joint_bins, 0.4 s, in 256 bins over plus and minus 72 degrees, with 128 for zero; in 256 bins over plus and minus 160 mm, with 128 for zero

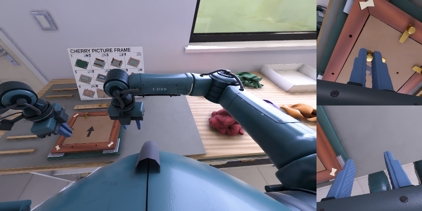R joints 80 1 -84 98 -99 98 101, 343 85 944, 0 0 -100, -9 -100 0, 46. L joints 87 83 -95 125 -95 84 147, 343 353 923, 0 0 -100, 96 26 0, 10. Torso joints 394. Base. Head -4 48. Camera 108 -5 1320, 67 -5 -74, -7 -100 0

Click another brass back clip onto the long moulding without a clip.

128 128 128 128 128 128 128 107 120 135 124 137 119 120 132 0 128 128 128 128 128 128
